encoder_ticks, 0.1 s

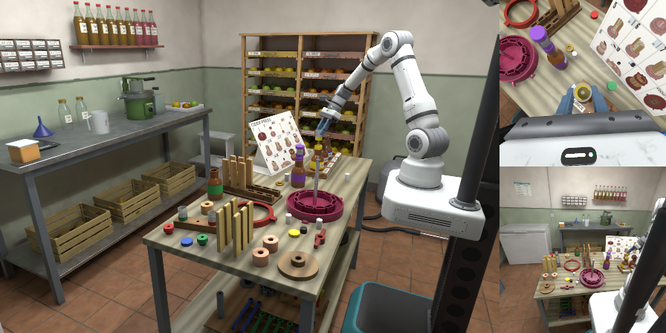R joints 42 27 105 41 54 66, 525 -261 233, 37 38 -85, 71 -71 0, 33. Torso joints 518. Base. Camera 135 1318 647, 42 -84 -35, -90 -45 0
2527,2360,3248,2517,2657,2797,33,518,0,0,2048

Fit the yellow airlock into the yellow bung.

2528,2373,3256,2526,2641,2779,25,518,0,0,2048
